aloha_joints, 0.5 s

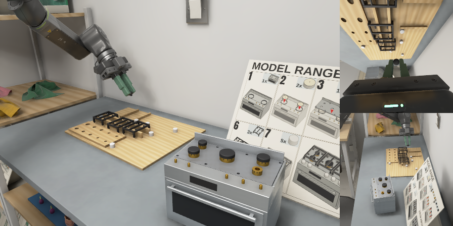R joints -10 60 64 -39 72 -57, 691 -72 139, -4 -62 -78, 100 -8 1, 17. Torso joints 482. Base. Camera 5 -650 393, 80 49 -36, 51 -86 -4
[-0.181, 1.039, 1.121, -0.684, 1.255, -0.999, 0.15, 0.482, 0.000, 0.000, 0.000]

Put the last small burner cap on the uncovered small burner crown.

[0.007, 0.924, 1.160, -0.494, 1.308, -0.976, 0.09, 0.482, 0.000, 0.000, 0.000]
